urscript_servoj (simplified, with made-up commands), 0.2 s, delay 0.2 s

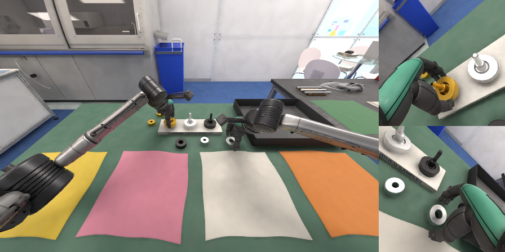R joints 86 59 -78 121 -132 75 -115, 533 -172 22, 0 0 -100, 100 -1 0, 67, tips 15 6 124, 23 87 126, 6 88 126, -10 40 66, -22 39 60. L joints 71 26 -51 94 32 -88 47, 631 87 42, 0 0 -100, -100 0 0, 48, tips 17 -14 124, 24 -77 126, 5 -77 126, -10 -43 56, -22 -42 51. Torso joints 166. Base. Head 0 28. Camera 191 0 395, 75 0 -66, 0 -100 0
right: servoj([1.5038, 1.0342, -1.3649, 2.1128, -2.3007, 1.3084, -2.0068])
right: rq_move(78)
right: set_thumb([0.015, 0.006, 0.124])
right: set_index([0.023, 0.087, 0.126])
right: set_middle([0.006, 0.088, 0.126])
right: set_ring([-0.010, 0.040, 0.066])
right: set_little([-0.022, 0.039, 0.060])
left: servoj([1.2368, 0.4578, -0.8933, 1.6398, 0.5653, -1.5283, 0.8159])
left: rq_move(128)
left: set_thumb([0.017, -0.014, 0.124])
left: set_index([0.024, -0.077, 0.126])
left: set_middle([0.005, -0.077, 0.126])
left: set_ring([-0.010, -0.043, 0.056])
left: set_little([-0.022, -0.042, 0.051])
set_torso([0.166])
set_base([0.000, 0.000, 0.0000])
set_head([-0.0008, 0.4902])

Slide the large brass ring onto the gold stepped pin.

right: set_thumb([0.015, 0.005, 0.124])
right: set_index([0.023, 0.088, 0.126])
right: set_little([-0.022, 0.039, 0.059])
left: servoj([1.2232, 0.4589, -0.8981, 1.6373, 0.5553, -1.5141, 0.8190])
left: rq_move(167)
left: set_thumb([0.017, -0.037, 0.120])
left: set_index([0.023, -0.066, 0.123])
left: set_middle([0.005, -0.066, 0.123])
left: set_little([-0.021, -0.041, 0.051])
set_base([0.000, 0.000, 0.0002])
